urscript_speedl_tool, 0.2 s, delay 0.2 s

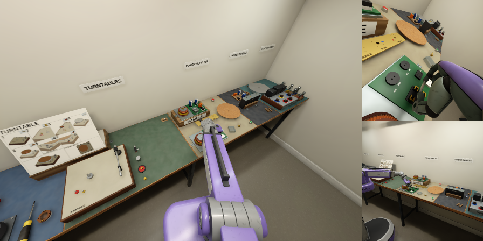R 268 776 609, 4 100 3, 87 -5 49, 10, tips 17 26 104, 18 68 106, 6 33 75, -8 29 68, -17 31 61. Base. Camera 836, 0 72 70, 100 0 0

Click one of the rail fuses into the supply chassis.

speedl(in_tool([0.000, 0.000, 0.000, 0.00, 0.00, 0.00]), a=5)
rq_move(255)
set_thumb([0.000, 0.000, 0.000])
set_index([0.000, 0.000, 0.000])
set_middle([0.000, 0.000, 0.000])
set_ring([0.000, 0.000, 0.000])
set_little([0.000, 0.000, 0.000])
set_base([0.000, 0.000, 0.00])
